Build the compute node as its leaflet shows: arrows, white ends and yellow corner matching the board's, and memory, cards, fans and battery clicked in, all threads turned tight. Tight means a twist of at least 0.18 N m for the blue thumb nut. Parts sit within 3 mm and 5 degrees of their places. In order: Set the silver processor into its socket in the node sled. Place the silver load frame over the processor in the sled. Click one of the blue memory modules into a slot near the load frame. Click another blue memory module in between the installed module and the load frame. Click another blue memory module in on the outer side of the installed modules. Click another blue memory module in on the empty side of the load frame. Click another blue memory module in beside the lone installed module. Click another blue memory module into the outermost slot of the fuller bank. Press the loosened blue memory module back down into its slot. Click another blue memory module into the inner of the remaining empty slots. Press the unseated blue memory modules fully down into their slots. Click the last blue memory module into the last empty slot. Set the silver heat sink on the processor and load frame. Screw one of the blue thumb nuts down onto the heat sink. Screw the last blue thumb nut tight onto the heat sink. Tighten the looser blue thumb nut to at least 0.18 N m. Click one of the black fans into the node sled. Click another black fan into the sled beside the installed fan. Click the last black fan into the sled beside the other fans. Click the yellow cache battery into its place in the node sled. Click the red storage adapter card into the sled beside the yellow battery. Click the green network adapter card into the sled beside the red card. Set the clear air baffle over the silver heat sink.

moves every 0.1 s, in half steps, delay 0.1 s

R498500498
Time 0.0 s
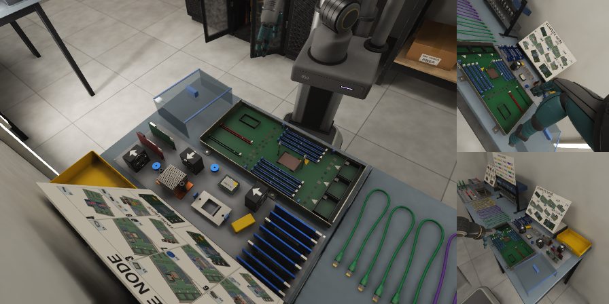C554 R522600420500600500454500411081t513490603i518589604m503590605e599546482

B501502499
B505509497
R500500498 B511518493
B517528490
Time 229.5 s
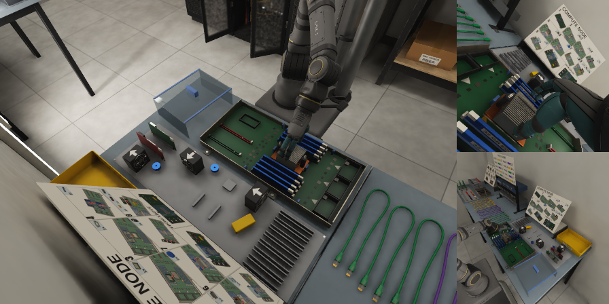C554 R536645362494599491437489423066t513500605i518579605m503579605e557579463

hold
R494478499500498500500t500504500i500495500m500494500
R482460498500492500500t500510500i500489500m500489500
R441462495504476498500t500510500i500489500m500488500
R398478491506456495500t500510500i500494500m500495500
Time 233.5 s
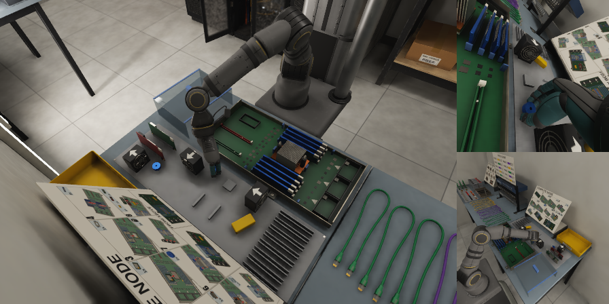C554 R480662358500600500519500402021t513522605i517555605m503555605e536591420

Rt500507498i500497499m500499499
Rt501514496i500493498m500497499
Rt501517495i500490497m500494498
hold
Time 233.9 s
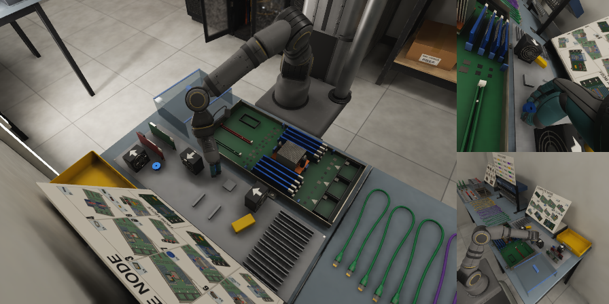C554 R480662358500600500519500402018t513524604i518555605m503556605e536591420

Ri499489497m501493498
hold
Ri499490497
hold
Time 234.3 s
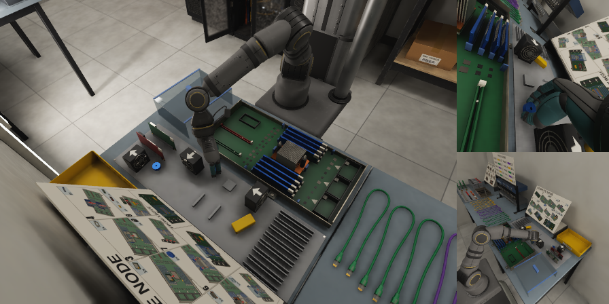C554 R480662358500600500519500402017t513525604i518554605m504555605e536591420

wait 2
R500496500
R500482500
R502462500
R512438501
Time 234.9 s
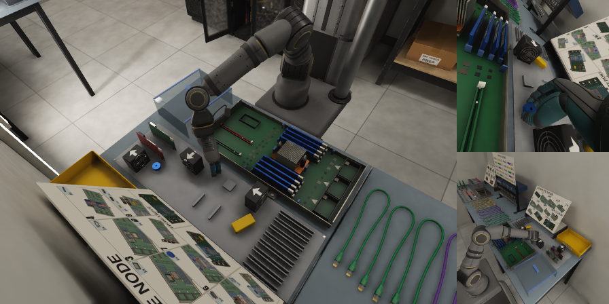C554 R480660358500600500519500402017t513524604i518554605m504555605e536591420

R530422501
R568432498
R602450496
R627468498t502515495m500493497
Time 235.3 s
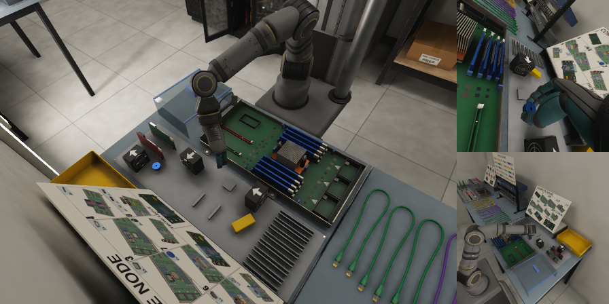C554 R487648357500600500519500402017t513524604i518554605m504555605e540587426

R633474499
R633476499
R634478497
R634476497
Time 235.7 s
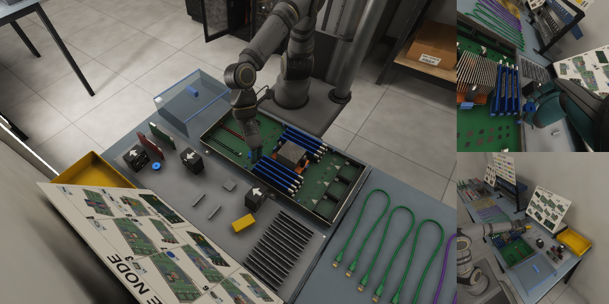C554 R511644357500600500519500402017t513524604i518554605m504555605e548580441

R633476497
R629476497
R619482499
R590496498
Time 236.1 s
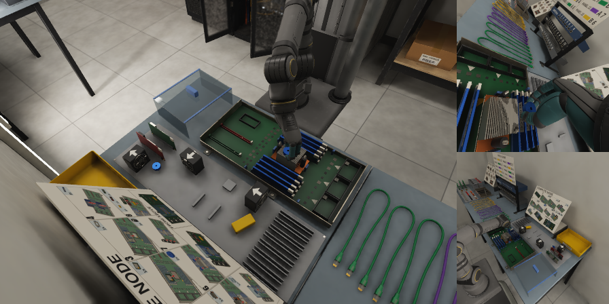C554 R535640356500600500519500402017t513524604i518554605m504555605e549579454

R556512500
R524514499
hold
hold
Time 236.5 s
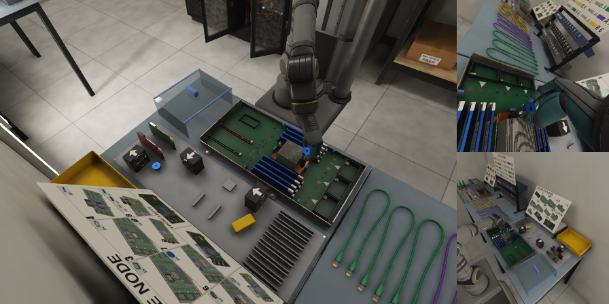C554 R545641356500600500519500402017t513524604i518554605m504555605e549579457

hold
hold
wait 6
R498502500500474500500
R498504500500446500500
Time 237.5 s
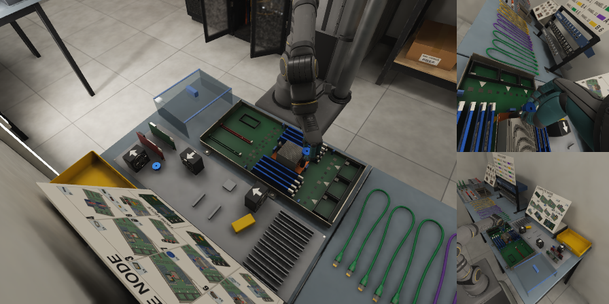C554 R545641356500600500519500402017t513524604i518554605m504555605e549579457

R498506500500426500500
R498508500500424500500
R498510500500444498500
R498512500500466498500
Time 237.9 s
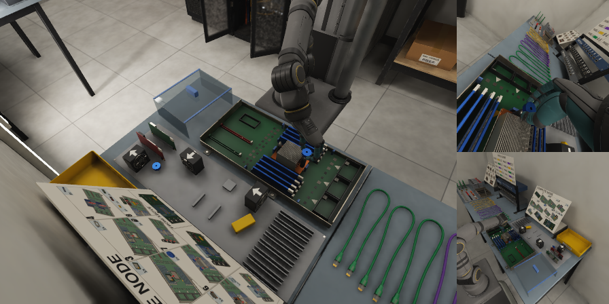C554 R545642356500600500558500418017t513524604i518554605m504555605e550579450

R498510502
hold
hold
hold
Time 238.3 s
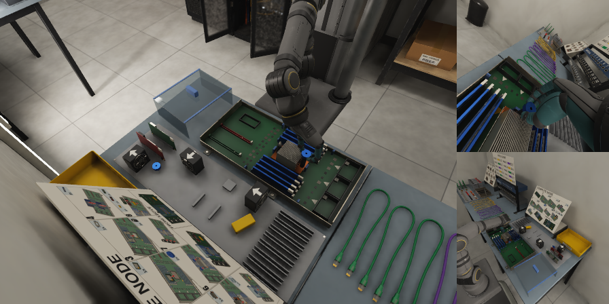C554 R545644356501600500565500424017t513524604i518554605m504555605e550579445

R500506500
R500512500500504500500
R500512498500530500500
R498506498500558502500
R498502500502586502500
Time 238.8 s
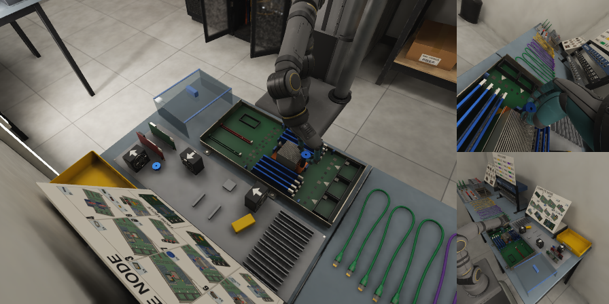C554 R545646356501600500557500418017t513524604i518553605m504554605e550579446

R498502498500598502500
R498502498500604500500
R498502498498602500500
R498502498500604500500
